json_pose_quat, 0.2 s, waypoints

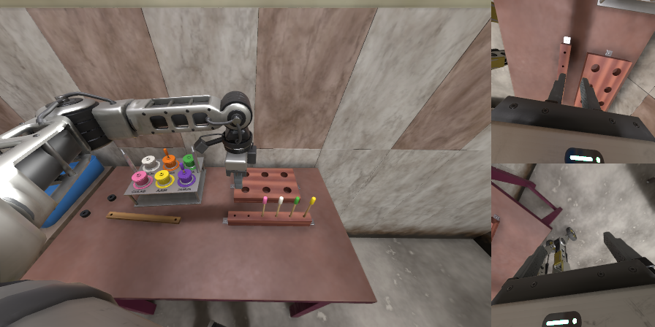R 270 -400 1053, 0 0 -100, -34 -94 0, 110. L 416 129 988, 1 0 -100, 97 23 1, 29. Base. Camera 120 23 1342, 70 21 -68, 28 -96 0
{"right": {"position": [0.270, -0.400, 1.053], "rotation": [0.001, -0.985, 0.174, -0.001], "gripper": 0.110}, "left": {"position": [0.416, 0.129, 0.988], "rotation": [0.004, 0.622, 0.783, 0.002], "gripper": 0.029}, "base": [0.000, 0.000, 0.000]}

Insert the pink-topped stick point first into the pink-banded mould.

{"left": {"position": [0.408, 0.082, 0.981], "rotation": [0.005, 0.622, 0.783, 0.000]}}
